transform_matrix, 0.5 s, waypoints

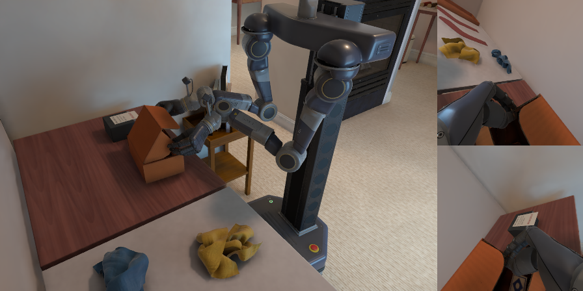R 526 -259 132, 87 37 -32, 36 -93 -10, 0, tips 15 37 124, 21 52 125, 4 52 126, -13 48 122, -28 49 109. L 520 -47 131, 89 -34 -31, -32 -94 11, 0, tips 15 -38 125, 21 -53 126, 5 -54 125, -12 -47 122, -27 -49 110. Base. Camera 786 837 748, -38 -74 -56, -89 46 0
right matrix: 0.333 0.360 0.872 0.526 0.024 -0.927 0.373 -0.259 0.943 -0.104 -0.318 0.132; gripper: 0.000; thumb: 0.015 0.037 0.124; index: 0.021 0.052 0.125; middle: 0.004 0.052 0.126; ring: -0.013 0.048 0.122; little: -0.028 0.049 0.109
left matrix: 0.333 -0.325 0.885 0.520 -0.003 -0.939 -0.344 -0.047 0.943 0.112 -0.314 0.131; gripper: 0.000; thumb: 0.015 -0.038 0.125; index: 0.021 -0.053 0.126; middle: 0.005 -0.054 0.125; ring: -0.012 -0.047 0.122; little: -0.027 -0.049 0.110
base: 0.000 0.000 0.000

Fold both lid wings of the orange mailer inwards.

right matrix: 0.341 0.364 0.867 0.527 0.023 -0.925 0.380 -0.257 0.940 -0.109 -0.323 0.130; thumb: 0.017 0.047 0.122; index: 0.021 0.050 0.124; middle: 0.004 0.047 0.124; ring: -0.012 0.044 0.120
left matrix: 0.365 -0.348 0.864 0.487 -0.032 -0.932 -0.362 -0.040 0.930 0.104 -0.351 0.135; gripper: 0.021; thumb: 0.015 -0.024 0.124; index: 0.021 -0.068 0.126; middle: 0.005 -0.067 0.125; ring: -0.012 -0.067 0.122; little: -0.027 -0.065 0.109
